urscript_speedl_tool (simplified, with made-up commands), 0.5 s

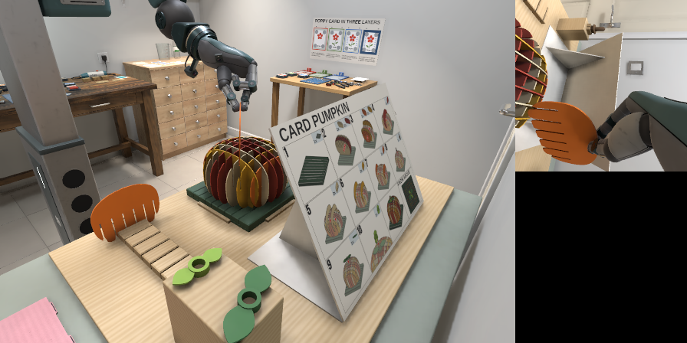R -31 145 530, 12 66 -74, 99 -12 5, 0, tips 15 40 125, 16 53 126, 7 44 66. Base. Camera 1246, 1 47 88, 100 -1 0

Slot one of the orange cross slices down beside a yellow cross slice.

speedl(in_tool([0.000, 0.000, -0.001, 0.00, 0.00, 0.00]), a=5)
rq_move(255)
set_thumb([0.000, 0.000, 0.000])
set_index([0.000, 0.000, 0.000])
set_middle([0.000, 0.000, 0.000])
set_base([-0.313, -0.036, 0.477])
